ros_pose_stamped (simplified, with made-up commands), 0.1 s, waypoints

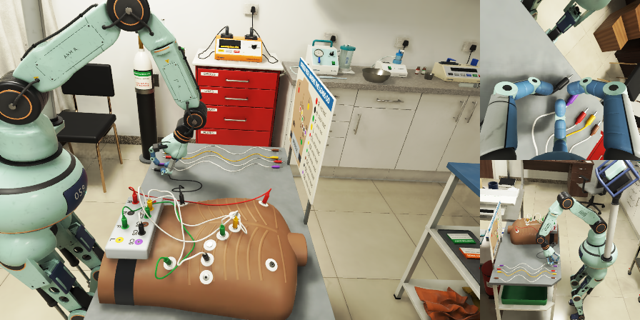R 312 144 18, -50 9 -86, -27 93 25, 25, tips 0 -20 132, 18 10 132, -18 11 133. Base. Camera 538 -828 631, 5 86 -50, 100 -2 6
pose: {position: {x: 0.3117, y: 0.1440, z: 0.0180}, orientation: {x: 0.166, y: -0.951, z: -0.089, w: 0.246}}
gripper: {position: 0.0251}
thumb: {thumb_x: 0.0000, thumb_y: -0.0205, thumb_z: 0.1323}
index: {index_x: 0.0181, index_y: 0.0101, index_z: 0.1322}
middle: {middle_x: -0.0176, middle_y: 0.0106, middle_z: 0.1328}
base: {forward: 0.0000, left: 0.0000, turn_left: 0.000}

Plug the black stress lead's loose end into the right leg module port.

pose: {position: {x: 0.3082, y: 0.1440, z: 0.0065}, orientation: {x: 0.166, y: -0.951, z: -0.089, w: 0.246}}
gripper: {position: 0.0262}
thumb: {thumb_x: 0.0000, thumb_y: -0.0206, thumb_z: 0.1323}
index: {index_x: 0.0174, index_y: 0.0099, index_z: 0.1325}
middle: {middle_x: -0.0179, middle_y: 0.0104, middle_z: 0.1323}
base: {forward: 0.0004, left: 0.0005, turn_left: -0.001}
